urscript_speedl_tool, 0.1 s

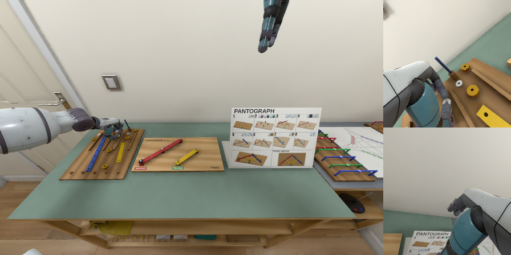R 208 42 433, 0 100 0, 45 0 89, 119, tips 21 -14 152, 30 130 154, 6 130 155. L -465 550 591, -1 100 7, -16 6 -99, 3, tips 24 -40 133, 27 -73 136, 8 -55 82. Base. Camera 569, 0 63 77, 100 0 0

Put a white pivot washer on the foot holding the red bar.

speedl(in_tool([0.000, 0.000, 0.000, 0.00, 0.00, 0.00]), a=5) # right
rq_move(0) # right
set_thumb([0.000, 0.000, 0.000]) # right
set_index([0.000, 0.000, 0.000]) # right
set_middle([0.000, 0.000, 0.000]) # right
speedl(in_tool([0.141, 0.014, -0.187, 0.01, 0.01, 0.23]), a=5) # left
rq_move(255) # left
set_thumb([0.000, 0.000, 0.000]) # left
set_index([0.000, 0.000, 0.000]) # left
set_middle([0.000, 0.000, 0.000]) # left
set_base([0.000, 0.000, 0.00])
